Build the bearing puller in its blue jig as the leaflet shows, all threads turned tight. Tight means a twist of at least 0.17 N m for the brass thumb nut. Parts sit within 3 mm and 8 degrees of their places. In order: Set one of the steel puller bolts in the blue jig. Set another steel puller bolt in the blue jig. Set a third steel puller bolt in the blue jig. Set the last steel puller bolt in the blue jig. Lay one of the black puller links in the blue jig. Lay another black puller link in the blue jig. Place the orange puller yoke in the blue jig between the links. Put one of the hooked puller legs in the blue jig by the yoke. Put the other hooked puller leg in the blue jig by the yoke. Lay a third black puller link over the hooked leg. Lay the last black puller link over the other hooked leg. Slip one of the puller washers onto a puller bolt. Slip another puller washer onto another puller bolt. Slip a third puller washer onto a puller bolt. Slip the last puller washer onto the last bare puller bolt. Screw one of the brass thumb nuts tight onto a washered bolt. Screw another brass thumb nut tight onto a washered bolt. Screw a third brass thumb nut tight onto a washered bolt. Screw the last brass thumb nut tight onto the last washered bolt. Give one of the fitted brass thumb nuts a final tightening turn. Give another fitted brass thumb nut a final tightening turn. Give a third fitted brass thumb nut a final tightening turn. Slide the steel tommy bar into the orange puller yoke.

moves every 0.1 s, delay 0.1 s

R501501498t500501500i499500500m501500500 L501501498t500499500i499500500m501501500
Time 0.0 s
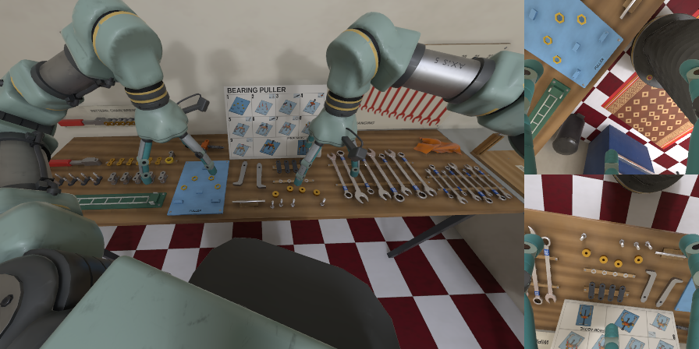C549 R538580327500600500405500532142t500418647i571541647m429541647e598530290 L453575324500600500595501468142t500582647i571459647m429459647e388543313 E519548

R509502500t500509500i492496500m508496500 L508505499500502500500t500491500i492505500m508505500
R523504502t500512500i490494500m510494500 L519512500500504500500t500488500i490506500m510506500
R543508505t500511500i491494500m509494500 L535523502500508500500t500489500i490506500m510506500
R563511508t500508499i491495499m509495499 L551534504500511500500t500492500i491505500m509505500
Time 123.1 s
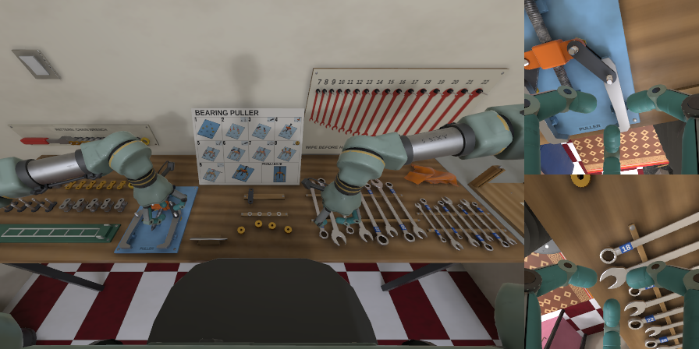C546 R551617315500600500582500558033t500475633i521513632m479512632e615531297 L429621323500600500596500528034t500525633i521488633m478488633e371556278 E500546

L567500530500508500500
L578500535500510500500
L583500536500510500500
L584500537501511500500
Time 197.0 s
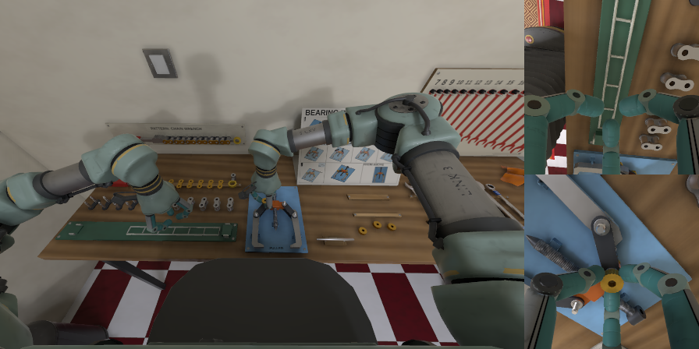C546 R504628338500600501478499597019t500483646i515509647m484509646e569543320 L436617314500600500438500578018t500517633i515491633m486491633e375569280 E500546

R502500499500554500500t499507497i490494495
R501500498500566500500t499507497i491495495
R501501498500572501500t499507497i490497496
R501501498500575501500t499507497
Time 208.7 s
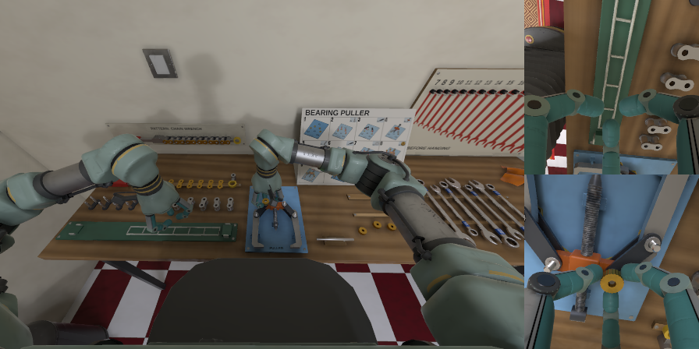C546 R505629339500600500402500521024t500480646i517510647m482510646e572575317 L436617314500600500438500578018t500517633i515491633m486491633e375569280 E500546

R501500498500419500500i502501500
R501500499500419500500t500499500
R501500499500419500500t500499500m500501500
R501500499500420500500
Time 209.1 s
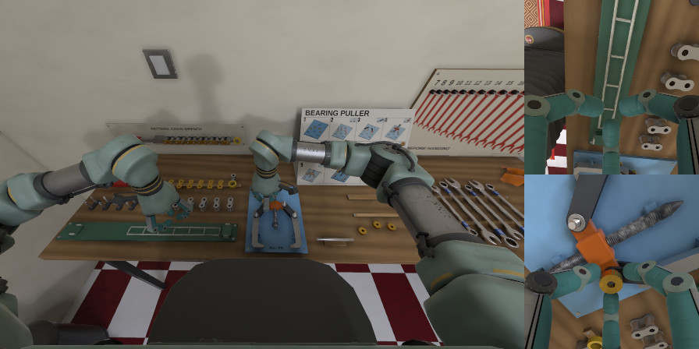C546 R505629338500600500420500440029t500478646i520512647m480511646e573568318 L436617314500600500438500578018t500517633i515491633m486491633e375569280 E500546

R501500498500419500500
R501500498500419500500t500499501
R501500498500419500500
R501500498500420500500
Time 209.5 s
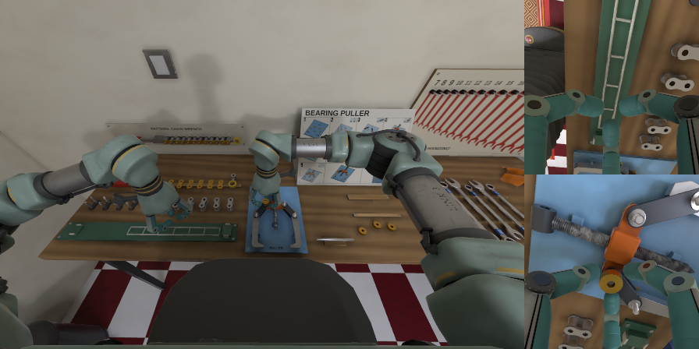C546 R505629339500600500494500400030t500477646i520512647m480512646e573560319 L436617314500600500438500578018t500517633i515491633m486491633e375569280 E500546

R500500498500420500500
R500500498500419500500e491489502
R501500498500419500500
R501500498500419500500
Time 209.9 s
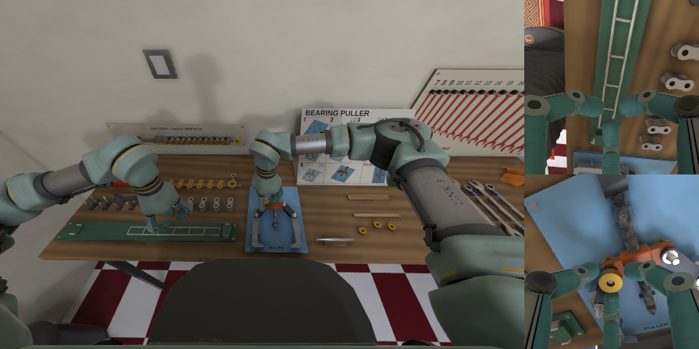C546 R505629339500600500572500431031t500476647i520512647m480512646e572554320 L436617314500600500438500578018t500517633i515491633m486491633e375569280 E500546

R501500499500419500500
R501500498500419500500
R501500498500419500500
R501500498500419500500
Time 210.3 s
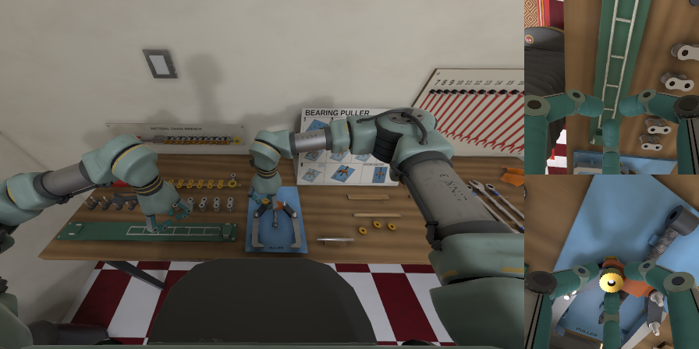C546 R505629339500600500599500511031t500476647i520512647m480512646e571549320 L436617314500600500438500578018t500517633i515491633m486491633e375569280 E500546

R501500499500419500500
R501500499500420499500
R501500499500420499500
R501500498500419500500
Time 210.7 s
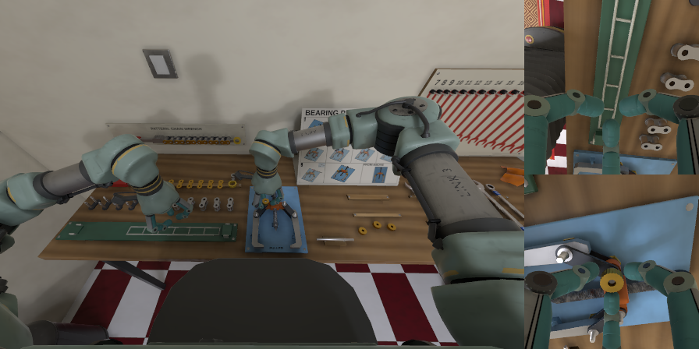C546 R505629339500600500555500583031t500476647i520512647m480512646e569544320 L436617314500600500438500578018t500517633i515491633m486491633e375569280 E500546

R501500498500419500500
R501500498500419500500
R501500498500423500500
R501500498500443499500
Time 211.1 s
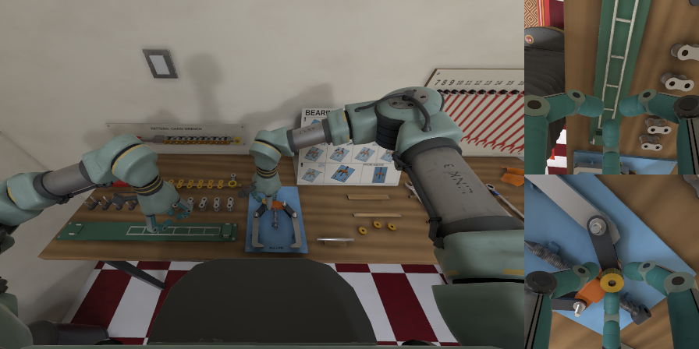C546 R505629339500600500472500596031t500476647i520512647m480512646e567540320 L436617314500600500438500578018t500517633i515491633m486491633e375569280 E500546

hold
R501501498500486500500
hold
hold
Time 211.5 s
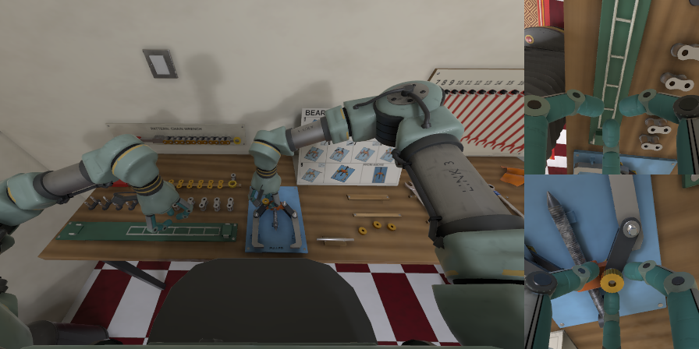C546 R505629339500600500430500572031t500476647i520512647m480512646e566538319 L436617314500600500438500578018t500517633i515491633m486491633e375569280 E500546

hold
R501500498500501500500t500505500i496497500m503498501
R501500498500503500500t500506500i495497500
R501500498500505500500t500506500m504498500
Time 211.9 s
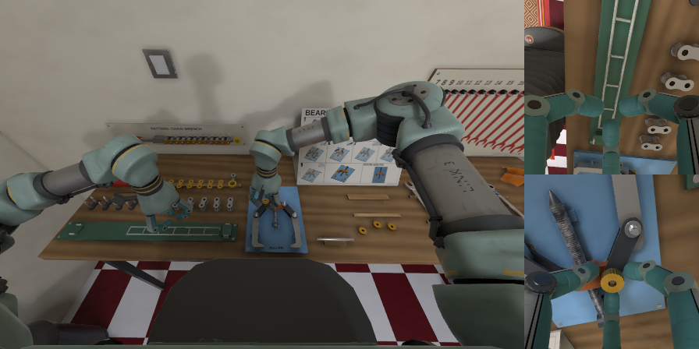C546 R505629339500600500429500571030t500477647i520512647m480511647e567538319 L436617314500600500438500578018t500517633i515491633m486491633e375569280 E500546

R501500498500510500500t500506500i495497500m505497500
R501500498500528500500t500501499i499500499m506497499
R501501498500549500500t500503498i496498498m503498498
R501501498500567500500t500507496i491495495m507495495e502518502
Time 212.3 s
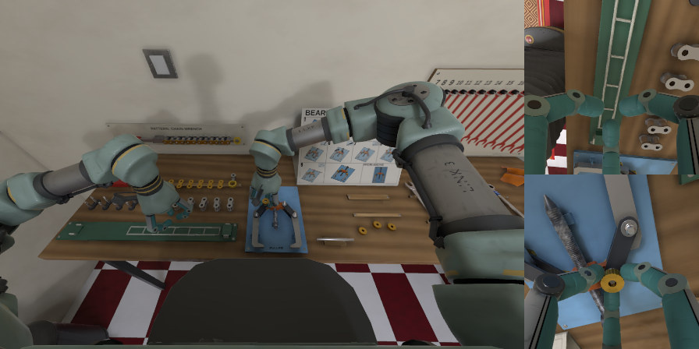C546 R505628339500600500437500578021t500482648i517510648m484510648e567538319 L436617314500600500438500578018t500517633i515491633m486491633e375569280 E500546

R501501498500575500500t500511496i487493494m510493494
R501500498500579500500t500508497i489495495m508494496
R501500498501579500500t500509497i488494495m508493496
R501500499501580500500t500509496i487494494m510493495
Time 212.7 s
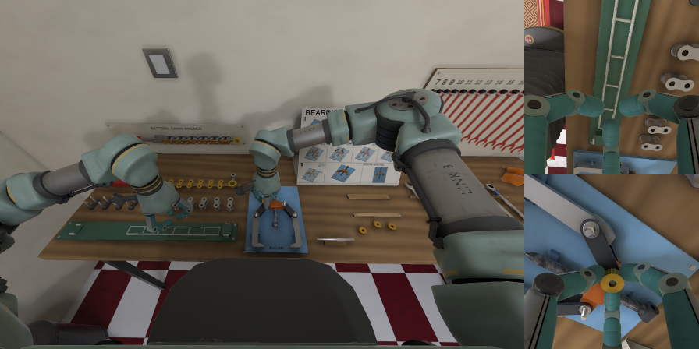C546 R505628338500600500507500600019t500483647i516509647m485510646e568542320 L436616314500600500438500578018t500517633i515491633m486491633e375569280 E500546

R501500498501580500500t500511495i486493493m511492494
R501500499500580500500
R502500498500580500500
R502500498500580500500
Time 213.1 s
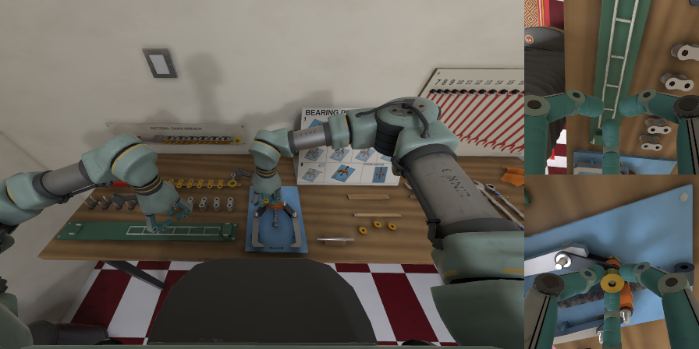C546 R505628339500600500580500560019t500483647i516509647m485509646e569545320 L436616314500600500438500578018t500517633i515491633m486491633e375569280 E500546

R502500498501580500500e502524501
R501500498501580500500
R501500498501580500500
R501500498500580500500
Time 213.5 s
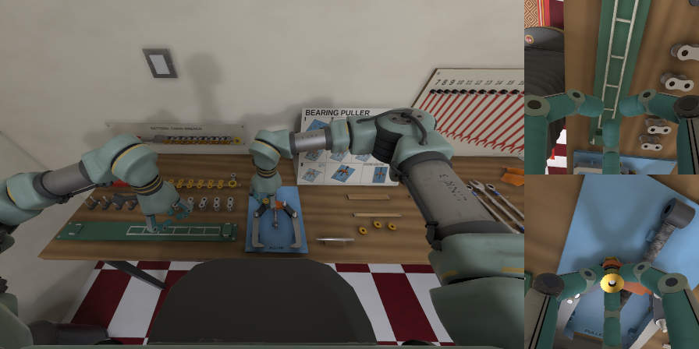C546 R505629339500600500598500479019t500483647i516509647m485509646e571551320 L437617314500600500438500578018t500517633i515491633m486491633e375569280 E500546

R501500498500580500500
R501500498500580500500
R501500498501579500500
R501500498501579500500
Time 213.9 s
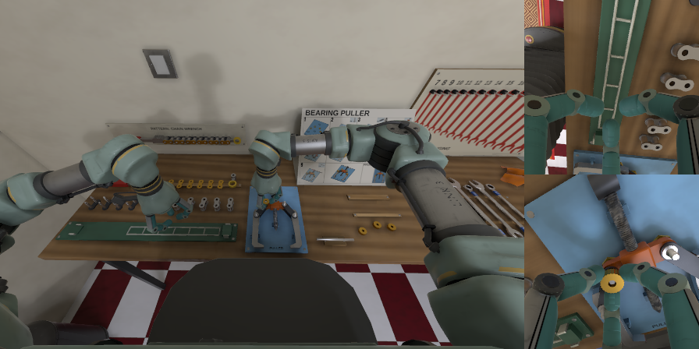C546 R505629339500600500548500412019t500483647i516509647m485509646e572557320 L437617314500600500438500578018t500517633i515491633m486491633e375569280 E500546

R501500498500579500500
R501500498500580500500
R501500498500580500500
R501500498500580500500
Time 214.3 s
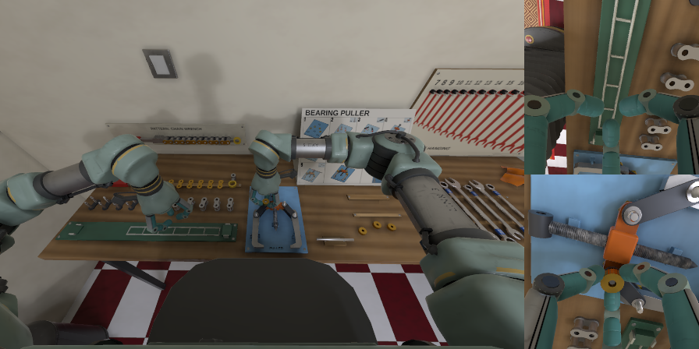C546 R505629339500600500465500406019t500483647i516509647m485509646e573563319 L436617314500600500438500578018t500517633i515491633m486491633e375569280 E500546

R501500498501580500500
R501500498501580500500i486494493m510491494
R501500498501580500500e494529495
R501500498500580501500
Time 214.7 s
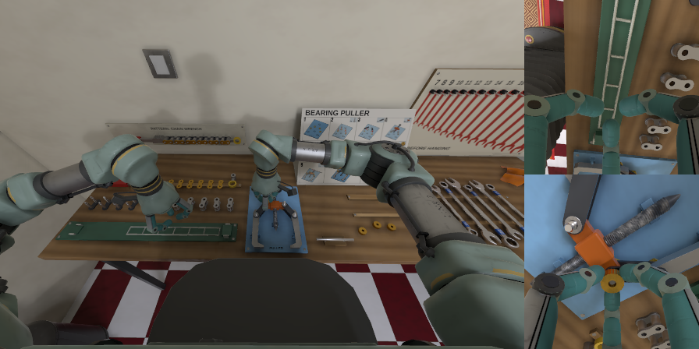C546 R505629339501600500406501465019t500483647i516509647m485509646e573569318 L436617314500600500438500578018t500517633i515491633m486491633e375569280 E500546

R501500498500576501500
R501500498500556500500t500509496i489494494m509493495
Rt500507496i490495495m507494496
hold
